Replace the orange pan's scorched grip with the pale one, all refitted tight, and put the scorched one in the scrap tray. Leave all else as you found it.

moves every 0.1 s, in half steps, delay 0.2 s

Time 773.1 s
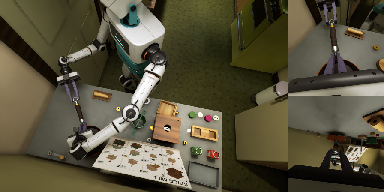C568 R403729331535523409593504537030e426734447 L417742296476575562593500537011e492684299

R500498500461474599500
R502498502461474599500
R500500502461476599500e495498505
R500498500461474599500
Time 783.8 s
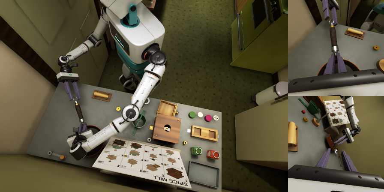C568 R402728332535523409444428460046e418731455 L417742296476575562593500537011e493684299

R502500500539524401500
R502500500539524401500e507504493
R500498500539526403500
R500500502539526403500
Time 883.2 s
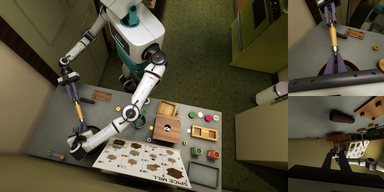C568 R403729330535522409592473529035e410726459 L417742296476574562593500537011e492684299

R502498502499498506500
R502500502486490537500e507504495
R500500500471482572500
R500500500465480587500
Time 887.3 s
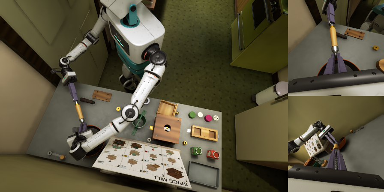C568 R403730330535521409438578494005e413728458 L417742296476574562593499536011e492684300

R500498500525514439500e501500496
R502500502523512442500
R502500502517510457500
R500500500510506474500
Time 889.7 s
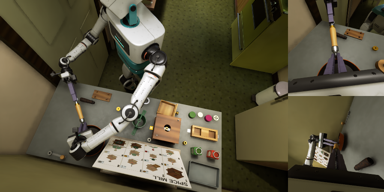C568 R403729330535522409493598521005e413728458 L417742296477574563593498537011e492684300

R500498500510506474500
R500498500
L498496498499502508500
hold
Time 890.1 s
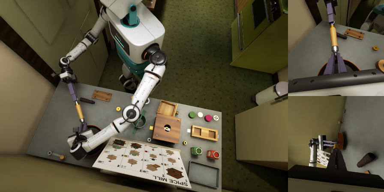C568 R403729330535522409507596526005e413728458 L417742296476574562593499537012e493684299

hold
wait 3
R498500502501500494500 L498496498500504510500
hold
hold
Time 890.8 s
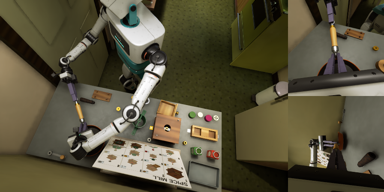C568 R403729330535522409508596527005e412728458 L417742296476574562593499537012e493684299

hold
R500500500508504476500
R500500500514508461500
R500500502515510457500
R500500502516508459500
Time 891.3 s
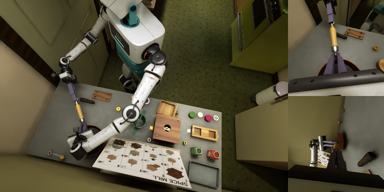C568 R403729330535522409509596527005e412728458 L417742296476574562593500537012e493684299

R500500500509506470500
hold
hold
hold
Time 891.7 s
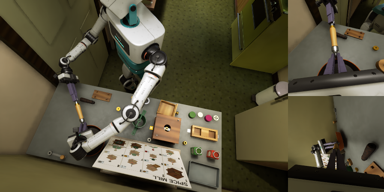C568 R403730330535522409534588534005e412727458 L417742296476574562593499537012e492684299

R498498502503500491540 L498496500
R498498502503500491540
R500500502503500491540
R500500500503502491540
R502500500501500494532 L502496500501502504500
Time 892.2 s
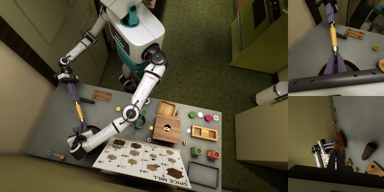C568 R403729330535522409534587535005e412727458 L417742296476574562593499537012e493684299

L502496502504500497500
L500496500503498495500
hold
R499496506
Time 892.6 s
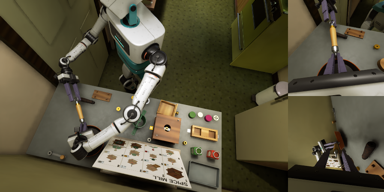C568 R403730330536522409538586535050e412727458 L417742296475574562594502535011e494684299

R496494515
R489492530
R482488550
R486484565e501502555
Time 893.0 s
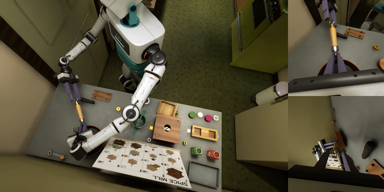C568 R402729332536521409538586535050e412727459 L417742296475574562593501536011e493684299

R499480579e507502568
R509476582
R512478573
R511482555
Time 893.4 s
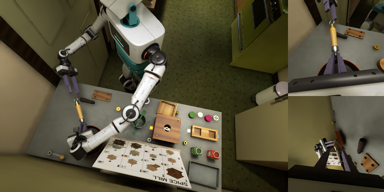C568 R400726345535522409538586535050e412727471 L416742296475574562593501536011e493684299

R506488538
R503494520
R503498508
hold
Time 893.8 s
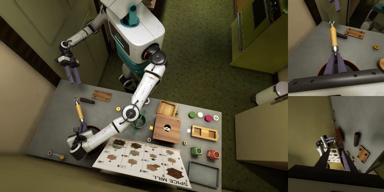C568 R402722358535522409538586535050e413726483 L417742296475574562593501536011e493684299

L502496502502498500500
R500500500
hold
L500494500
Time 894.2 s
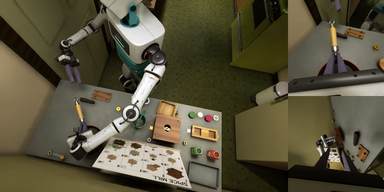C568 R402722359536522409538586535050e414726484 L417742296475574562593501536011e493684299

hold
hold
L499496504502498500500
L494496511502496500500
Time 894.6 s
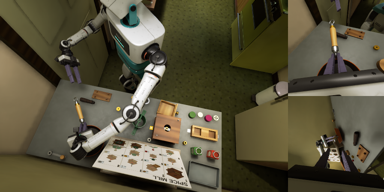C568 R402722359536521409538586535050e414726484 L417742296475574562593500537011e493684299

L485496521502492500500
L478498530500490500500
L474502539498488498500
L470506541495486497500
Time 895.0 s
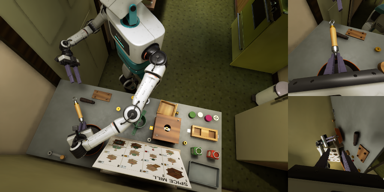C568 R402722359536521409538586535050e413726484 L415742298474575561592500540011e495685298

L467510544493486497500
L467514544489486496500
L467516544489486494500
L468516540489488494500
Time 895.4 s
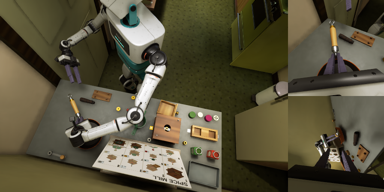C568 R402722359536521409538586535050e413726484 L409744305470578555588499548011e499687297

L473514533491490493500
L480510528493492495500
L487506518495494497500
L492502511
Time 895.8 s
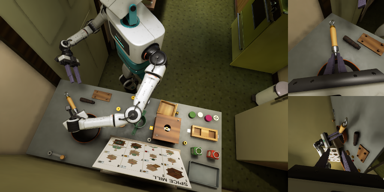C568 R402722359536521409538586535050e413726484 L401750315470585543581500558011e496687299

L497498505500500498500
L500498502502500498500
L502496500
hold
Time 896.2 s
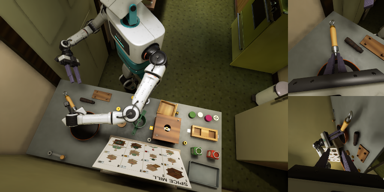C568 R402722359536521409538586535050e414726484 L399751318470587539580501561011e494687300

hold
hold
L502500502500500498539
hold
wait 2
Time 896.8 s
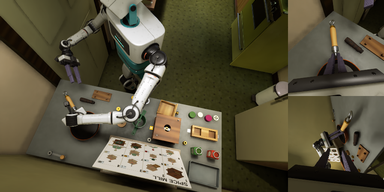C568 R402722359536521409538586535050e414726484 L399751318470587538580501561011e494687300

hold
hold
hold
hold
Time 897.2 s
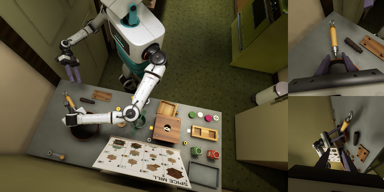C568 R402722359536521409538586535050e414726484 L399751318470587539580500561050e494687300

L503492495
L507480491
L513460482
L521444478500498498500
L522444498500486498500
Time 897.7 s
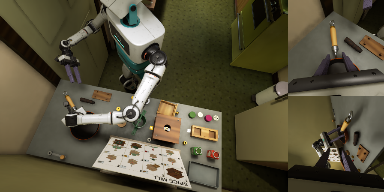C568 R402722359536521409538586535050e414726484 L400749317470587539580500561050e494686299

L521456527497472496500
L521484555495458495500
L520510574497448494500
L525526581499446496500
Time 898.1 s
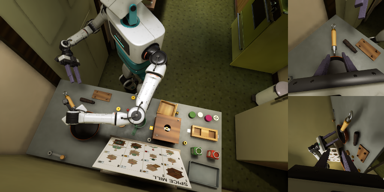C568 R402722359536521409538586535050e414726484 L404738317468588534572500569050e501681295

L531530576500448498500
L529536564502454500500e504512501
L520540547502464502500e497514505
L506534527
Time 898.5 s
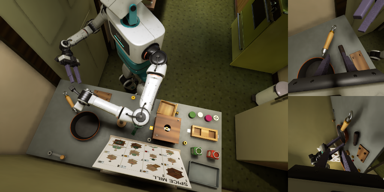C568 R402722359536521409538586535050e414726484 L410742333460590517541500591050e506682293

L496526511502494500500
L494514501
hold
hold
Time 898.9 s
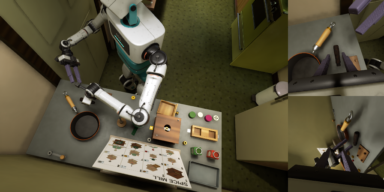C568 R402722359536521409538586535050e414726484 L412749340457589511525500597050e505685294

L497510505500500502500
L493524509501500504500
L487536510501502504500
L483538507
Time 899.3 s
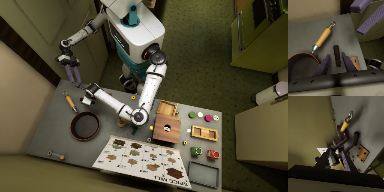C568 R402722359536521409538586535050e414726484 L411751341456589511524500597050e505686294

L483534505
L485526505
L492516501
hold
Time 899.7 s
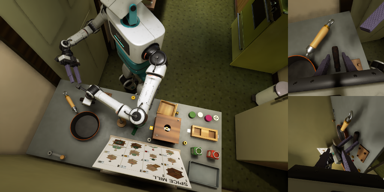C568 R402722359536521409538586535050e414726484 L408759342455589512525500597050e503690297

hold
L500498500
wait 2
L500500500500500500460
L500500500500500500460
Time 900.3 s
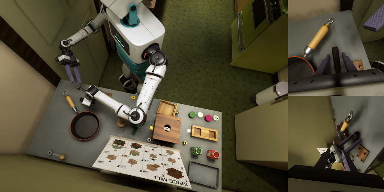C568 R402722359536521409538586535050e414726484 L407761342455588512525500597050e502691297

L500500500500500500460
hold
L500500500500500500465
hold
hold
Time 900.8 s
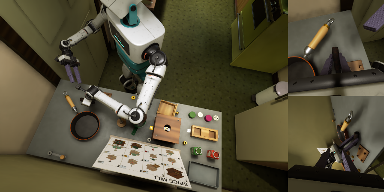C568 R402722359536521409538586535050e414726484 L407761342455588512525500597026e502691297

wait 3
L500486500
L500468500
L504442497500498500500
L513422494500494498500
L541418477503484493500
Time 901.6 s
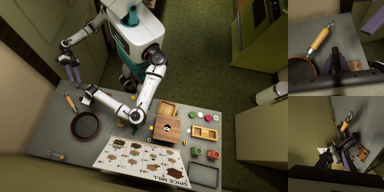C568 R402722359536521409538586535050e414726484 L407756342455588512525500597026e502690297

L572426458506472489500
L591434447508464489500e574456472
L598440442508460487500e579454477
L600440441506460487500
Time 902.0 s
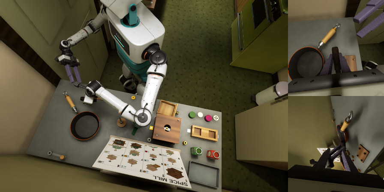C568 R402722359536521409538586535050e414726484 L418739336458590508510496599026e509682292

L600440441506460487500
L600442441504458487500
L600444441504458489500
L602446443504458489500
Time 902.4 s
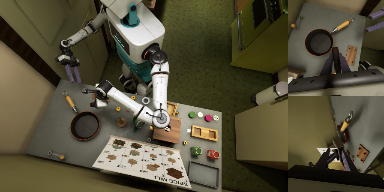C568 R402722359536521409538586535050e414726484 L440725323464593500479492597026e528673288

L606450442505458491500
L608454444505458491500
L611460446507458491500
L613466447507458493500
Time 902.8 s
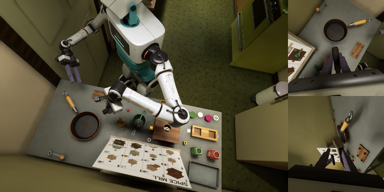C568 R402722359536521409538586535050e414726484 L459715312470595493452491587026e548667291

L617472449505460495500
L620480450503460495500
L620486452501458496500e590504570
L622492454499458496500e582512578
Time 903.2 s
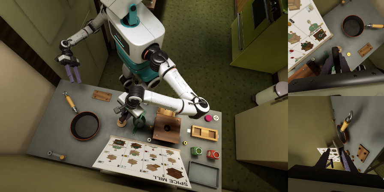C568 R402722359536521409538586535050e414726484 L488706299478597489425490565026e571664301

L623500456499458496500
L623502456499458496500
L623502456498458498500
L623502458496458501500e545512588
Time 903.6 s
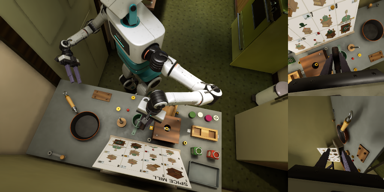C568 R402722359536521409538586535050e414726484 L514705289484597483408492538026e590666319

L623502458496458501500e535514579
L621506456496460501500e525512569
L620510452496460499500e517508554
L615516445496458499500
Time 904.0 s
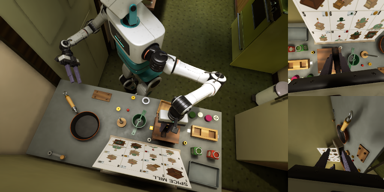C568 R402722359536521409538586535050e413726484 L541706280489597477401491508026e601668338

L611522437496458499500
L607530432495460497500e501500504
L602536429495462497500e499504494
L597538425493462497500e495502483
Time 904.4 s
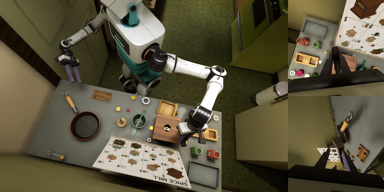C568 R402722359536521409538586535050e414726484 L567710268497596473403491477026e604669347

L597538423493462495500e491502471
L594542420493460495500e487502460
L588546417491460493500
L574548417492464489500
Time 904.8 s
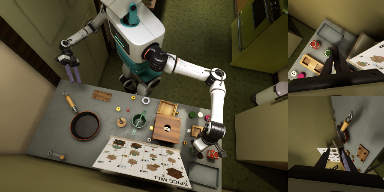C568 R402721359536521409538586535050e414725484 L589718252507595471414491450026e603670344

L560550417494466487500
L545554416495466485500e455498412
L535558415497468482500e440504404
L523564429497474484500
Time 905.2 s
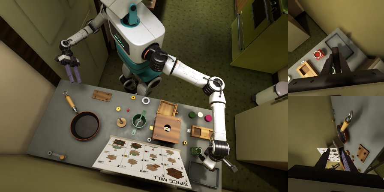C568 R402722359536521409538586535050e414726484 L605730235522593471430495428026e598669331

L514566449496482488500
L506554473
L498534488498498498500
L495518497
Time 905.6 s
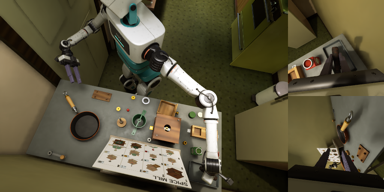C568 R402722359536522409538586535050e414725484 L611744222536590476444500417026e586669313

hold
hold
hold
L501506496
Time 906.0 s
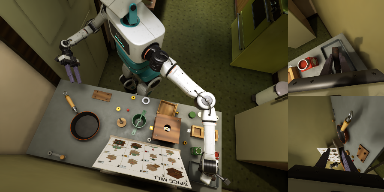C568 R402722359536521409538586535050e414725484 L610747221536590475444500417026e584669311

L503516491
L501532492
L501542494500500498500
L501538496
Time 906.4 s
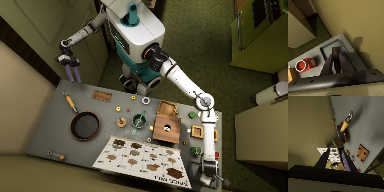C568 R402722359536521409538586535050e414725484 L611750220536590475444500417026e582669310

L500528498
L500520500
L500514500
L498508500
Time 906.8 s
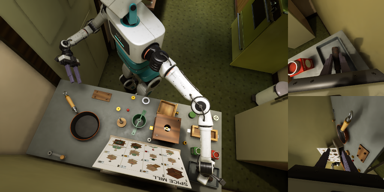C568 R402722359536521409538586535050e414725484 L611758220537590475444500417026e578670306

hold
hold
hold
L500500500500500500519
hold
